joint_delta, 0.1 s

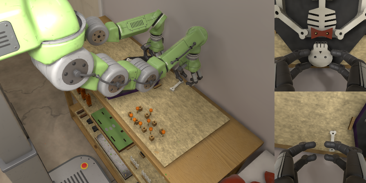R joints -6 45 1 55 135 127 39, 653 -136 86, 0 0 -100, -20 98 0, 19, tips 18 -17 131, 18 18 131, -18 17 130, -18 -18 130. L joints -9 42 11 40 143 113 62, 653 102 47, 0 0 -100, 1 100 0, 48, tips 18 32 134, 18 -31 131, -18 -31 131, -18 32 131. Torso joints 783. Base. Camera -52 -669 893, 42 55 -72, 80 -60 2

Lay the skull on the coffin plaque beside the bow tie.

R500500500500500500500501t500500500i500500500m500500500r500500500 L501494505505497506496485t500494498i500508498m500509497r500492498 B500500500
